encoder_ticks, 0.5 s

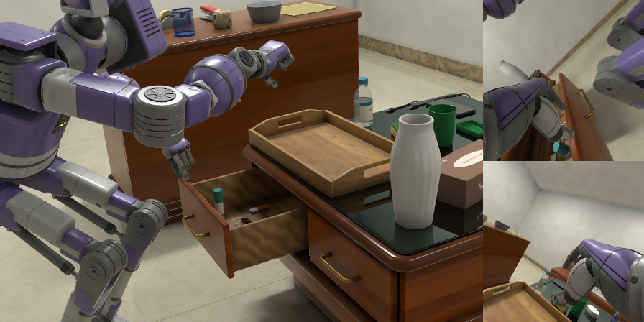R joints 120 6 -85 94 -140 18 -135, 507 295 462, 8 69 -72, 28 68 68, 35, tips 15 12 124, 15 81 126, 7 43 74, -10 40 66. L joints -29 13 28 135 82 -41 -85, 214 257 169, 24 0 -97, -73 66 -18, 25, tips 15 -19 124, 15 -75 126, 6 -43 74, -10 -40 66. Torso joints 144. Camera 995 -1164 880, -36 85 -39, 93 35 -8
3408,2121,1080,3122,453,2248,516,35,15,12,124,15,81,126,7,43,74,-10,40,66,1713,2196,2364,3585,2985,1585,1080,25,15,-19,124,15,-75,126,6,-43,74,-10,-40,66,144

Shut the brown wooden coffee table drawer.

3410,2121,1081,3124,454,2250,516,36,15,12,124,15,81,125,7,43,74,-10,40,66,1772,2104,2278,3251,3413,1547,419,25,15,-19,124,15,-74,126,6,-43,74,-10,-41,65,143
